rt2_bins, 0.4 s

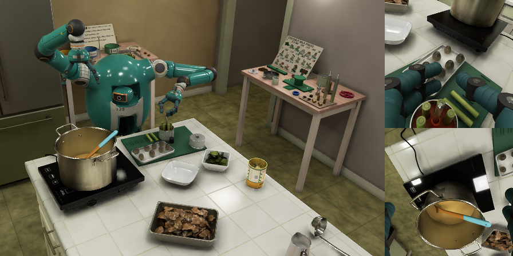R 442 -309 422, 11 -3 -99, 18 98 -1, 126, tips 0 -75 146, 12 74 147, -12 74 147. L 414 118 174, 57 -71 -41, -73 -67 14, 16, tips 0 17 145, 12 -16 146, -12 -16 147. Base. Camera 2062 -615 1115, -76 42 -50, 45 89 6

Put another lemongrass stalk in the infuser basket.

0 128 128 128 128 128 128 0 128 128 128 128 128 128 128 128 128 130 109 127 162 165 163 222 128 128 128 128 128 128 128 128 128 128 128 128
